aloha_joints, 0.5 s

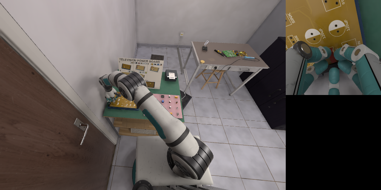R joints -42 65 65 1 51 -60, 558 454 64, -1 0 -100, -20 98 0, 22, tips 0 -19 146, 15 -5 146, 10 12 145, -12 19 146, -16 -5 146. Torso joints 761. Base. Camera 16 189 896, 58 -1 -82, -2 -100 0
[-0.735, 1.126, 1.134, 0.010, 0.886, -1.047, 0.14, 0.000, -0.019, 0.146, 0.015, -0.005, 0.146, 0.010, 0.012, 0.145, -0.012, 0.019, 0.146, -0.016, -0.005, 0.146, 0.761, 0.000, 0.000, 0.000]

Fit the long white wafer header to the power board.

[-0.687, 0.936, 1.384, 0.010, 0.827, -1.071, 0.17, 0.000, -0.021, 0.147, 0.020, -0.007, 0.146, 0.012, 0.017, 0.146, -0.013, 0.017, 0.147, -0.020, -0.007, 0.146, 0.761, 0.000, 0.000, 0.000]
